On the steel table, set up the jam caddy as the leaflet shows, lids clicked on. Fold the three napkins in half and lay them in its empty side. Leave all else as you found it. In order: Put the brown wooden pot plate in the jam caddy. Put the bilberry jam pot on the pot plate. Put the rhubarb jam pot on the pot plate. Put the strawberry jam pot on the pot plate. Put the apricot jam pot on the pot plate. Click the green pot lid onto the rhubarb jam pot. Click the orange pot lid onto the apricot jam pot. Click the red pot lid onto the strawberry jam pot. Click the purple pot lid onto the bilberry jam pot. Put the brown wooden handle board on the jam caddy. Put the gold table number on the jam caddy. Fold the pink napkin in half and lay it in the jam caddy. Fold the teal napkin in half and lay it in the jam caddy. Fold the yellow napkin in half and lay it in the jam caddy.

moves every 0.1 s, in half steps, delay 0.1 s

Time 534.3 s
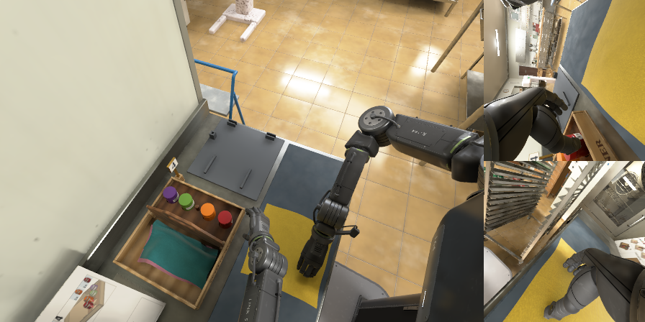C558 R548710285500600500457500410079t513493604i518584605m503585606r489584603l477583588e596645366 L499688307449582527458503409050t512492604i518430606m503429605r489429602l477427592e500632205

R502500499t500502501m500499500
R502502499m500497500
R502504501
Rt500501500
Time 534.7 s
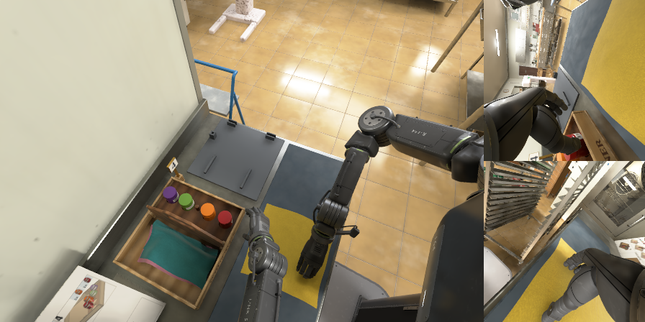C558 R548710285500600500457500410079t513493604i518585605m503586605r489585602l477584588e596645366 L499688307449582527458503409050t512492604i518430606m503429605r489429602l477427592e500632205

hold
hold
Rt500503501i500498501m500498501r500496500l500497501
Rt500508502i500496501m500496501r500494500l500496502
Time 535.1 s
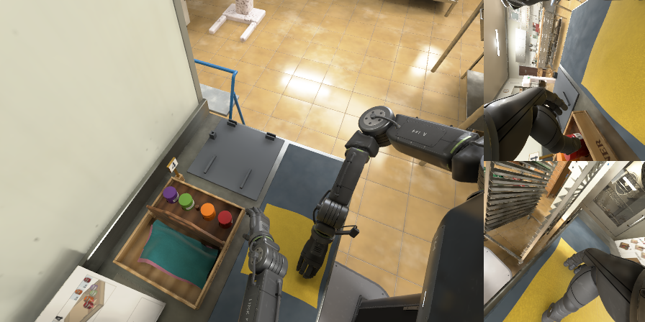C558 R548710285500600500457500410080t513493604i518585605m504586605r489585602l477584588e596645366 L499688307449582527458503409050t512492604i518430606m503429605r489429602l477427592e500632205

Rt500513502i500493501
Rt500513502m500495500
R502502499
Rt500509501i500497500
